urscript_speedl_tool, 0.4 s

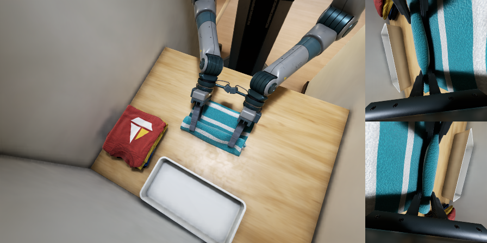R -49 781 249, -30 67 -68, -30 -75 -60, 29. L 103 783 173, -38 67 -63, 31 74 60, 13. Camera 812, -12 94 33, 99 12 0

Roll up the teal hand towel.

speedl(in_tool([0.000, 0.015, -0.004, -0.01, 0.00, 0.00]), a=5) # right
rq_move(186) # right
speedl(in_tool([0.001, -0.015, -0.003, 0.00, 0.00, 0.00]), a=5) # left
rq_move(185) # left
